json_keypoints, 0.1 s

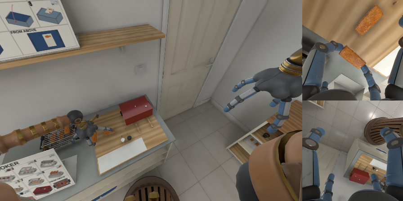R 356 -480 529, 0 0 -100, 0 100 0, 195, tips 0 -110 179, 109 0 179, 0 109 179, -109 0 179. L 518 385 80, 0 0 -100, 20 -98 0, 195, tips 0 141 158, 51 0 181, 0 -140 161, -52 0 182. Base. Camera 112 -10 906, 66 -8 -75, -12 -99 0
{"right": {"points": [355.2, -480.2, 649.2, 355.5, -588.0, 529.3, 355.5, -372.6, 529.1], "thumb": [0.0, -109.6, 178.9], "index": [109.4, 0.0, 179.0], "middle": [0.0, 109.4, 179.0], "ring": [-109.4, 0.0, 179.0]}, "left": {"points": [517.7, 385.1, 200.1, 539.9, 279.5, 80.3, 496.3, 490.4, 79.9], "thumb": [0.0, 141.1, 158.0], "index": [50.6, -0.2, 181.4], "middle": [0.0, -140.3, 160.5], "ring": [-51.6, 0.1, 181.6]}, "base": [0.0, 0.0, 0.000]}

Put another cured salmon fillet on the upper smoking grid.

{"right": {"points": [355.0, -480.4, 649.2, 355.3, -588.1, 529.2, 355.3, -372.7, 529.1]}, "left": {"points": [525.4, 416.7, 236.7, 549.6, 311.8, 116.9, 501.8, 521.4, 116.6], "thumb": [0.0, 141.2, 157.9], "index": [44.9, -0.2, 180.2], "ring": [-46.5, 0.1, 180.8]}, "base": [0.1, -0.1, 0.000]}
